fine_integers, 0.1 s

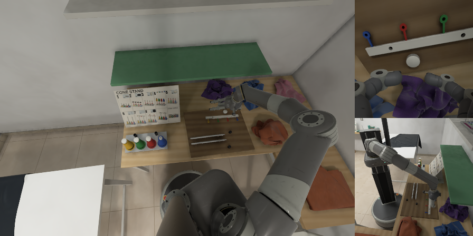R 569 461 66, 10 14 -99, -76 65 1, 38, tips 0 -32 158, 30 125 157, 0 29 160, -30 123 159. Base. Head 59 64. Camera -28 210 977, 23 37 -90, 86 -52 0
56859,46137,6586,-12527,27121,1233,3785,0,-3216,15756,3034,12501,15665,0,2899,15983,-3034,12277,15878,0,0,0,10281,11183

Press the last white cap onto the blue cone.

56821,46122,6575,-12534,27133,1242,3793,0,-3186,15748,3034,12495,15671,0,2871,15974,-3034,12484,15683,0,1,0,10254,11183
